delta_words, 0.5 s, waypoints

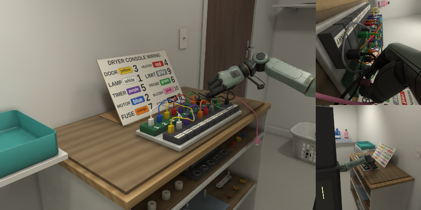R 244 335 1142, -62 68 39, -65 -16 -74, 9, tips 20 36 149, 21 76 150, 8 53 85, -14 49 78. Base. Camera 1267, 0 32 95, 100 0 0

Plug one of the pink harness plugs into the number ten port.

R left 3 up 19 tipaway 8 tipright 4 open 3t499499500i499504501m500500505r500500501 B500500500
